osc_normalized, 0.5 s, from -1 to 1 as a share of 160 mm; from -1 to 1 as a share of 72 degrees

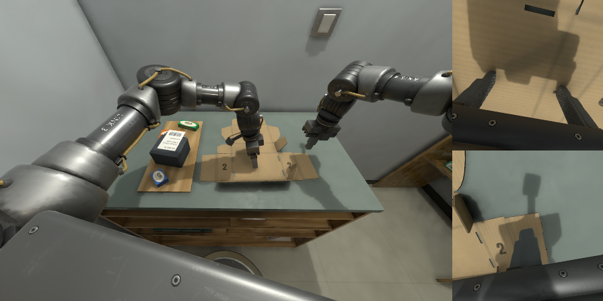R 626 -215 66, -1 4 -100, 27 -96 -4, 0. L 557 2 17, 5 -22 -97, 97 24 0, 95. Base. Head 14 49. Camera 123 19 535, 63 16 -76, 25 -97 0

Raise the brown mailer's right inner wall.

[-0.215, -0.272, -0.295, -0.028, -0.013, 0.000, 1.00, 0.000, 0.000, 0.000, 0.000, 0.000, 0.000, -0.75, 0.000, 0.000, 0.000, 0.000, 0.000]
